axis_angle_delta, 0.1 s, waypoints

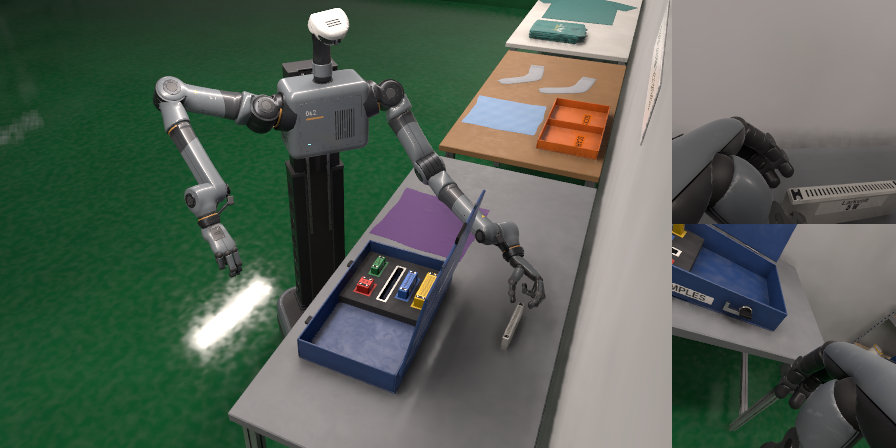R 452 -423 150, 1 1 -100, 96 26 1, 44, tips 17 16 123, 26 77 125, 6 77 124, -13 40 67. L 780 376 53, 56 -53 -64, -71 -70 -4, 34, tips 17 -22 123, 26 -73 124, 6 -73 124, -13 -40 66. Base. Camera 1790 -505 1237, -77 24 -59, 31 95 -2

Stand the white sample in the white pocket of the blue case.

right position: 0.0 0.0 0.0; rotation: 0.72 -0.21 -0.66 0.1; gripper: 4.4; thumb: 0.0 0.0 0.0; index: 0.0 -0.1 0.0; middle: 0.0 0.0 0.0; ring: 0.0 0.0 0.0
left position: 1.1 -1.1 -1.3; rotation: 0.56 0.48 0.67 0.9; gripper: 2.0; thumb: 0.1 -1.3 -0.3; index: -0.1 0.7 -0.1; middle: 0.0 0.7 -0.2; ring: 0.0 0.0 -0.2
